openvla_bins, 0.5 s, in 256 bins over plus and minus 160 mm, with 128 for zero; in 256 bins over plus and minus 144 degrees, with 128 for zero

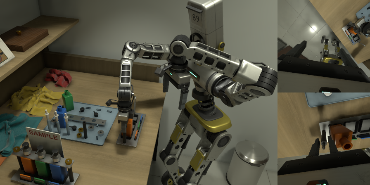R -73 181 1284, -4 83 55, 13 -54 83, 28. L 130 18 949, -4 83 55, -40 -52 76, 110. Base. Camera 977, 4 -83 -55

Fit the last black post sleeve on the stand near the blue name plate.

104 97 112 128 122 126 65 128 128 128 128 128 128 255 128 128 128
